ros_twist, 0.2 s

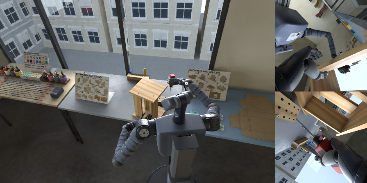R 741 -83 1070, 96 19 -21, -23 96 -14, 0, tips 24 33 125, 21 47 113, 6 33 95, -8 32 95, -26 44 104. L 382 179 984, 77 -58 26, 63 75 -19, 56, tips 15 -12 124, 21 -83 126, 4 -83 125, -13 -83 121, -27 -85 109. Base. Camera -663 232 2225, 74 1 -67, -6 -100 -8

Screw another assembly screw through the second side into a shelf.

right_twist: {linear: {x: -0.074, y: 0.004, z: -0.164}, angular: {x: -0.35, y: -0.50, z: 0.04}}
right_gripper: {position: 0.000}
right_thumb: {thumb_x: 0.000, thumb_y: 0.000, thumb_z: 0.000}
right_index: {index_x: 0.000, index_y: 0.000, index_z: 0.000}
right_middle: {middle_x: 0.000, middle_y: 0.000, middle_z: 0.000}
right_ring: {ring_x: 0.000, ring_y: 0.000, ring_z: 0.000}
right_little: {little_x: 0.000, little_y: 0.000, little_z: 0.000}
left_twist: {linear: {x: 0.026, y: -0.044, z: -0.017}, angular: {x: 0.51, y: -0.35, z: 0.10}}
left_gripper: {position: 0.056}
left_thumb: {thumb_x: 0.000, thumb_y: 0.000, thumb_z: 0.000}
left_index: {index_x: 0.000, index_y: 0.000, index_z: 0.000}
left_middle: {middle_x: 0.000, middle_y: 0.000, middle_z: 0.000}
left_ring: {ring_x: 0.000, ring_y: 0.000, ring_z: 0.000}
left_little: {little_x: 0.000, little_y: 0.000, little_z: 0.000}
cmd_vel: {linear: {x: 0.000, y: 0.000}, angular: {z: 0.00}}
